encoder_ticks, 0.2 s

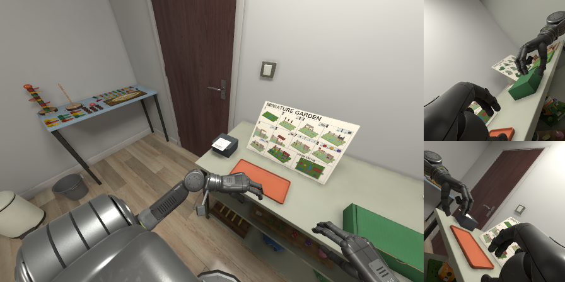R joints -7 32 -5 127 80 -44 -45, 371 -110 918, 39 55 -74, 43 61 67, 36, tips 15 21 124, 24 72 125, 7 73 125, -10 40 66, -21 39 59. L joints -7 27 -2 127 78 -49 -46, 369 106 919, 38 -55 -74, -43 61 -67, 36, tips 15 -22 124, 24 -72 125, 6 -73 125, -10 -40 66, -21 -39 60. Torso joints 305. Base. Head 38 38. Camera 73 53 1407, 60 48 -63, 61 -79 -2
1964,2410,1992,3493,2959,1550,1535,36,15,21,124,24,72,125,7,73,125,-10,40,66,-21,39,59,1963,2355,2021,3496,2941,1492,1528,36,15,-22,124,24,-72,125,6,-73,125,-10,-40,66,-21,-39,60,305,0,0,2048,2478,2479

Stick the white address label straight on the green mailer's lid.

1964,2410,1992,3493,2959,1550,1535,37,15,21,124,24,73,125,7,73,125,-10,40,66,-22,39,59,1926,2357,2065,3500,2951,1523,1512,28,15,-26,124,24,-68,125,6,-68,125,-10,-40,66,-21,-39,60,305,0,0,2048,2477,2480
